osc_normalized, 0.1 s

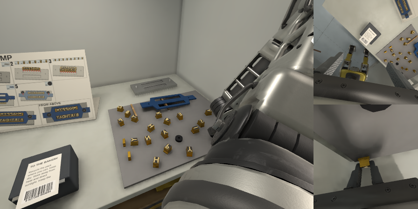R 37 -591 893, -40 -65 -64, 85 -52 0, 21. L 402 -42 1276, 0 0 -100, 0 -100 0, 110. Base. Head -55 35. Camera 91 -72 1276, 47 -67 -58, -82 -58 0

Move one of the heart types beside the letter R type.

[0.005, 0.004, 0.044, 0.000, 0.000, 0.000, 0.77, 0.000, 0.000, 0.000, 0.000, 0.000, 0.000, -1.00, 0.000, 0.000, 0.000, 0.000, 0.000]
